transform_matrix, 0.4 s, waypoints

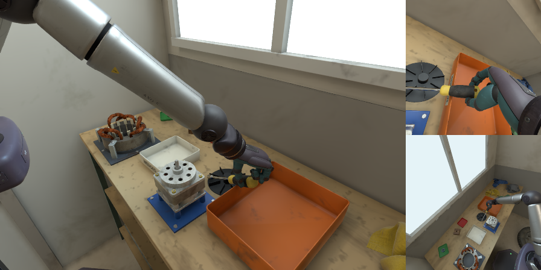R 589 -357 936, 0 0 -100, 95 -32 0, 33, tips 15 24 125, 23 66 125, 6 78 125, -10 40 65, -22 39 59. Base. Camera 221 -652 1360, 51 69 -51, 78 -62 -5
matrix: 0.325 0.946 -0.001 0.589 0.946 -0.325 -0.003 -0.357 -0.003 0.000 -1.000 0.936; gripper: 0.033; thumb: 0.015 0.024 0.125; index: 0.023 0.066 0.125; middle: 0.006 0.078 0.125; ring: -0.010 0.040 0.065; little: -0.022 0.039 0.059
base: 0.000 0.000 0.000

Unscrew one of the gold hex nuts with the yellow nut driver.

matrix: 0.317 0.949 0.002 0.588 0.948 -0.317 0.015 -0.349 0.015 -0.003 -1.000 0.948; gripper: 0.018; thumb: 0.017 0.041 0.121; index: 0.021 0.053 0.121; ring: -0.010 0.040 0.066; little: -0.021 0.039 0.059
